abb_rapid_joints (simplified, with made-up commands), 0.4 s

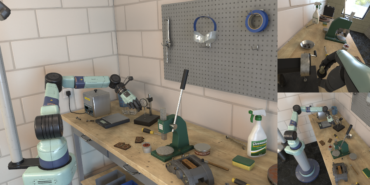R joints 79 -68 101 81 22 63 108, 442 432 114, 40 14 -91, 45 -89 7, 23, tips 15 25 124, 24 65 126, 6 63 125, -10 42 57, -22 41 52. Camera 504 -1213 668, -3 96 -26, 100 1 -7
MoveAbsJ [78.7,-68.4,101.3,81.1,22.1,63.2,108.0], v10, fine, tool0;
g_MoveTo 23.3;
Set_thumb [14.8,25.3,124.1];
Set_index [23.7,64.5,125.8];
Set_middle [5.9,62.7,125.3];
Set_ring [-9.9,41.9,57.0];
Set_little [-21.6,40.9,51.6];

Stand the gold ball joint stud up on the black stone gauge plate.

MoveAbsJ [80.4,-70.4,102.5,80.1,23.2,62.4,109.1], v40, fine, tool0;
g_MoveTo 8.6;
Set_thumb [16.4,34.0,122.8];
Set_index [22.8,59.0,124.4];
Set_middle [5.9,59.9,124.3];
Set_ring [-9.9,42.5,56.4];
Set_little [-21.2,41.0,51.5];
